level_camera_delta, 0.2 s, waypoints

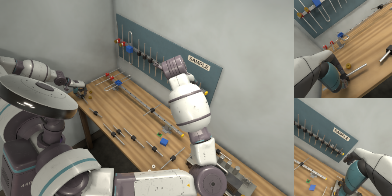R 199 704 785, 0 100 0, 73 0 68, 119, tips 21 -14 152, 30 130 154, 6 130 155. L -477 1169 1258, 3 100 3, -78 4 -62, 8, tips 21 -38 153, 24 -78 154, 9 -55 92. Base. Camera 1211, 3 68 73, 100 -4 0

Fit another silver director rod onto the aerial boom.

R500500500t500500500 L506461498500507501492t504463485i507535484m500501497 B500500500
